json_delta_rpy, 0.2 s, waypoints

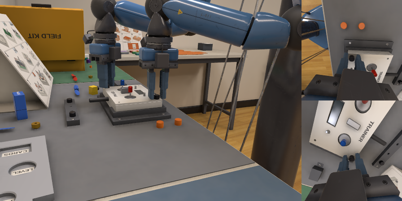R 482 -109 62, -1 0 -100, 70 72 0, 22. L 358 35 61, 0 0 -100, 100 -4 0, 22. Base. Camera 543 634 238, -26 -92 -30, -96 26 3

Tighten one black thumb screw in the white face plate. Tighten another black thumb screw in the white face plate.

{"right": {"position": {"x": 0.0, "y": 0.1, "z": -0.2}, "rotation": {"roll": 0.0, "pitch": 0.0, "yaw": 27.0}, "grip": 0.08}, "left": {"position": {"x": 0.2, "y": 0.0, "z": -0.2}, "rotation": {"roll": 0.0, "pitch": 0.0, "yaw": 27.0}, "grip": 0.08}, "base": {"forward": 0.0, "left": -0.1, "turn_left": 0.0}}
